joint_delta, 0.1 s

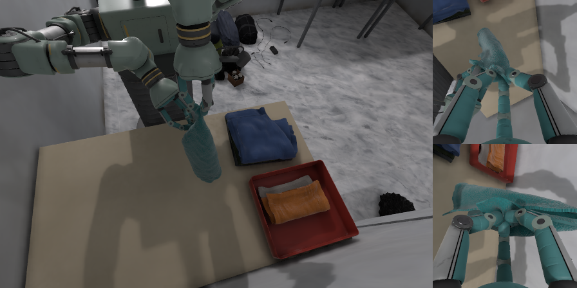R joints 118 20 -99 114 -140 68 -77, 554 70 344, 70 44 -56, 71 -35 61, 5, tips 0 -12 144, 10 3 144, -8 3 143. L joints 132 8 -106 46 157 -122 -92, 604 97 490, 31 0 -95, 94 17 31, 1, tips 0 7 148, 4 -7 147, -7 -6 148. Torso joints 308. Base. Camera 890 29 897, -41 16 -90, 27 96 5

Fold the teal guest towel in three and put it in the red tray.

R499504502512490507514520t500488503i511509502m487509503 L500500500499501499500538t500471480i471522471m534522469 B500500500
